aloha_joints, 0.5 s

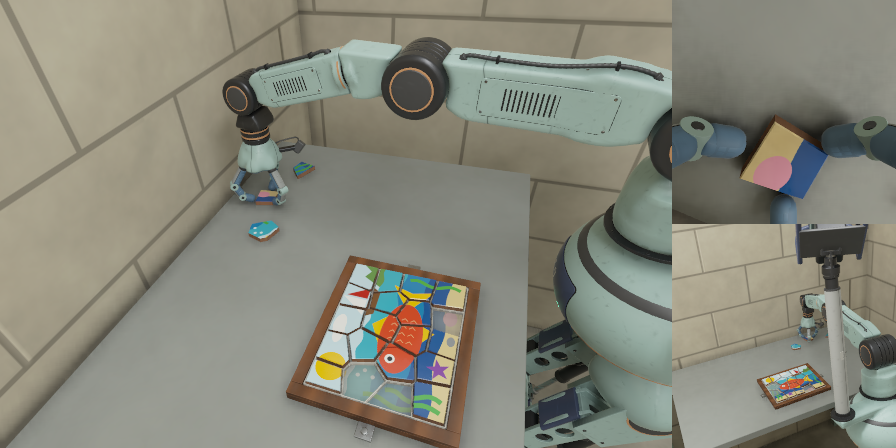R joints 5 73 26 2 73 -102, 688 -61 7, 0 3 -100, -10 99 3, 52, tips 0 -34 135, 30 17 135, -30 17 135. Torso joints 276. Base. Camera 239 625 580, 29 -71 -64, -94 -34 -5
[0.095, 1.275, 0.456, 0.040, 1.278, -1.774, 0.37, 0.000, -0.034, 0.135, 0.030, 0.017, 0.135, -0.030, 0.017, 0.135, 0.276, 0.000, 0.000, 0.000]

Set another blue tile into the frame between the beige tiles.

[0.096, 1.273, 0.460, 0.040, 1.276, -1.774, 0.29, 0.000, -0.029, 0.132, 0.026, 0.015, 0.132, -0.025, 0.014, 0.132, 0.276, 0.000, 0.000, 0.000]
